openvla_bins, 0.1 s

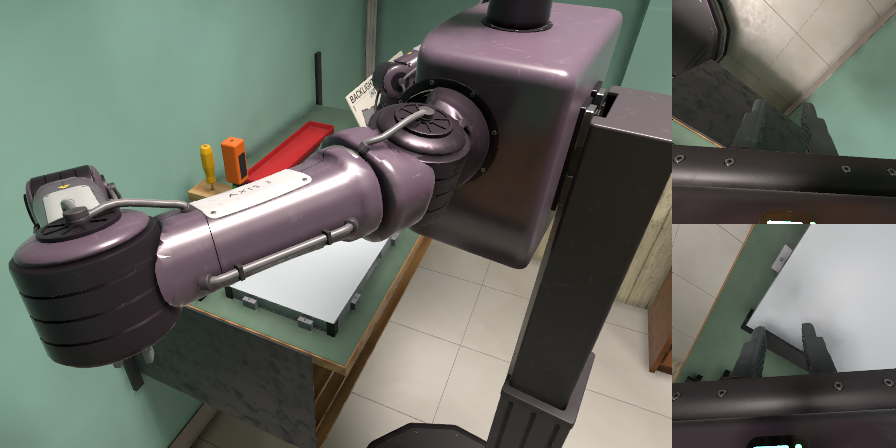R 130 -70 1202, 2 80 60, -97 15 -18, 35. L -308 200 751, 1 81 59, -98 12 -14, 35. Base. Camera 755, -1 -81 -59

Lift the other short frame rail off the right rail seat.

128 128 128 128 128 128 81 128 127 128 128 128 128 81 124 118 134
